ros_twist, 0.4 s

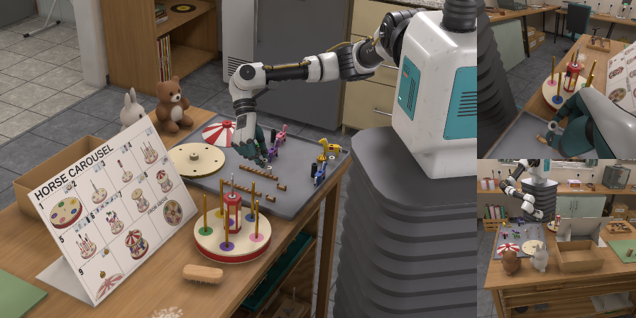R 296 -356 928, -42 28 -86, 55 84 0, 5, tips 15 33 124, 15 62 125, 7 44 63, -10 41 56, -22 41 51. Base. Camera 570 1076 1860, -12 -84 -54, -99 14 0

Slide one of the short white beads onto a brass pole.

twist: {linear: {x: 0.185, y: 0.137, z: 0.083}, angular: {x: 0.01, y: 0.00, z: -0.61}}
gripper: {position: 0.000}
thumb: {thumb_x: 0.000, thumb_y: 0.000, thumb_z: 0.000}
index: {index_x: 0.000, index_y: 0.000, index_z: 0.000}
middle: {middle_x: 0.000, middle_y: 0.000, middle_z: 0.000}
ring: {ring_x: 0.000, ring_y: 0.000, ring_z: 0.000}
little: {little_x: 0.000, little_y: 0.000, little_z: 0.000}
cmd_vel: {linear: {x: 0.000, y: 0.000}, angular: {z: 0.000}}
